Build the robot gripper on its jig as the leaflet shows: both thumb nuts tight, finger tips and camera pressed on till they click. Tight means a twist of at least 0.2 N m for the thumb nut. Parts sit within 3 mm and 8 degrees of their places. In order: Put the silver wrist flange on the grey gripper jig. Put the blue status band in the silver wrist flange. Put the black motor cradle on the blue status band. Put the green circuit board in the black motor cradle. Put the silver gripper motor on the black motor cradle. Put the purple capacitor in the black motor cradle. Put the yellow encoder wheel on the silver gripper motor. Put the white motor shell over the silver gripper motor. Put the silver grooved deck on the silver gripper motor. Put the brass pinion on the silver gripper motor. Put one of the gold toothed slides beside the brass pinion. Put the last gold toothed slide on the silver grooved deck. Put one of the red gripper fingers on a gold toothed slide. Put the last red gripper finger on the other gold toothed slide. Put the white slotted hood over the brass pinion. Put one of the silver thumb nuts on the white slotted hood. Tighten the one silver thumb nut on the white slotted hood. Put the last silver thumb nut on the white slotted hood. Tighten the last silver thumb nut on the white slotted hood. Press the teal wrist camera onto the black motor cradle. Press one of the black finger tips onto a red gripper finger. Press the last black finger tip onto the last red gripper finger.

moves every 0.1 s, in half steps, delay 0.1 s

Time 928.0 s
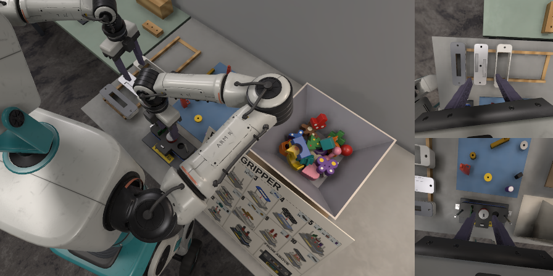C565 R455699351500600501568500427048e523616323 L419695411500600500553500585070e348613392

R547500506498556500500e527496468
R549512506500560500500e525500468
R549516506500560500500e523504468
R551516506500560500500
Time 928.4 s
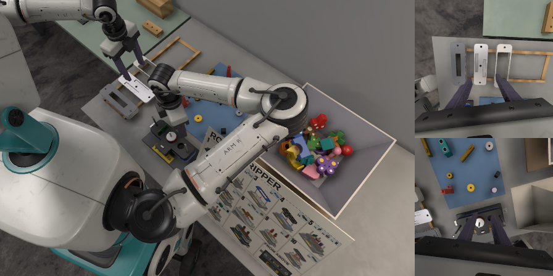C565 R465701352500600500529500404040e529616316 L419695411500600500553500585070e348613392

R551514506500560500500
R549514506500560500500
R549516506500560500500
R548518504500558498500
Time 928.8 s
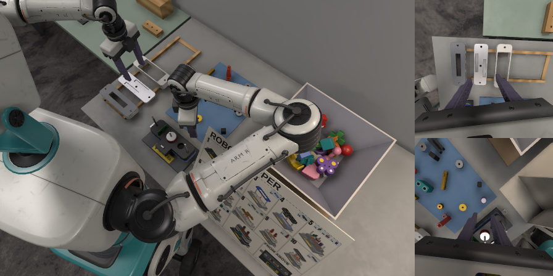C565 R477704354499600500483500401040e534619309 L419695411500600500553500585070e348613392

R546524504500554498500
R539532505500548500500
R522534502500528500500e503510494
R508528501500510500500
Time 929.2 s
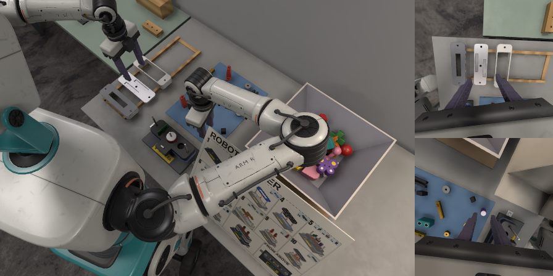C565 R485711355499600500451499413040e537622305 L419695411500600500553500585070e348613392

R500514502
R500506500
hold
hold
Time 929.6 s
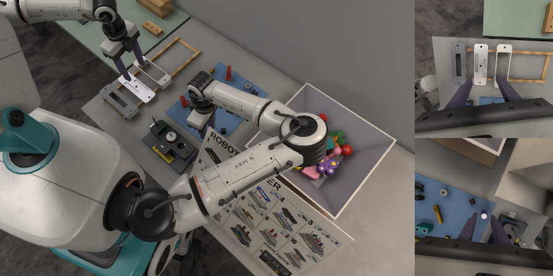C565 R485713355499600500450499413040e536623305 L419695411500600500553500585070e348613392

hold
R500516498
R500528498500498498500
R500530498
R500522500
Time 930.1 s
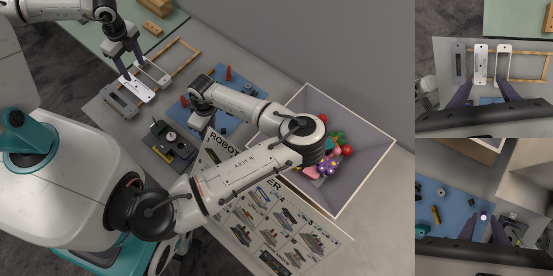C565 R485717355500600500451500413040e536625306 L419695411500600500553500585070e348613392

R500514500
hold
R500500500
R500498500500500500460
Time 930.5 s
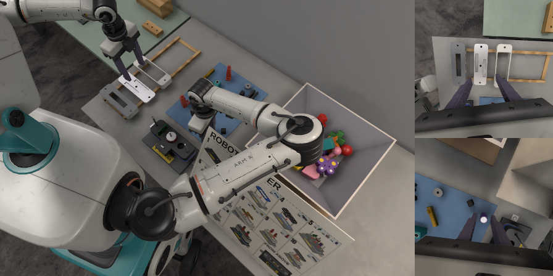C565 R485719355500600500451500413040e536626307 L419695411500600500553500585070e348613392

hold
R500500500
hold
hold
hold
